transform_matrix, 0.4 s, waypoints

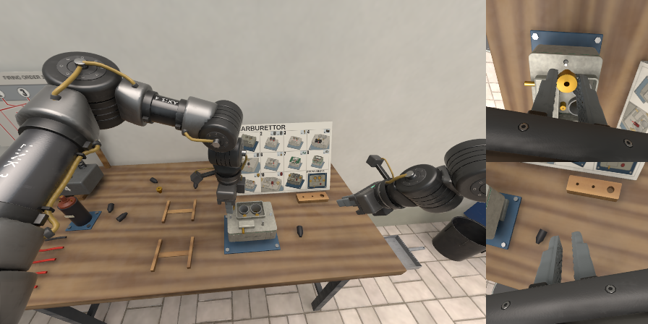R 520 -249 1036, 46 34 -82, 59 -81 0, 14. L 484 92 1009, 0 0 -100, 100 2 0, 23. Base. Camera 135 11 1475, 77 9 -63, 12 -99 0
right matrix: 0.659 0.592 0.463 0.520 0.486 -0.806 0.339 -0.249 0.574 0.001 -0.819 1.036; gripper: 0.014
left matrix: -0.025 1.000 -0.002 0.484 1.000 0.025 -0.001 0.092 -0.001 -0.002 -1.000 1.009; gripper: 0.023
base: 0.000 0.000 0.000

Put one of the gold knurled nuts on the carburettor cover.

right matrix: 0.659 0.592 0.463 0.520 0.485 -0.806 0.340 -0.250 0.574 0.001 -0.819 1.036
left matrix: -0.024 1.000 -0.002 0.483 1.000 0.024 -0.001 0.092 -0.001 -0.002 -1.000 1.001; gripper: 0.000
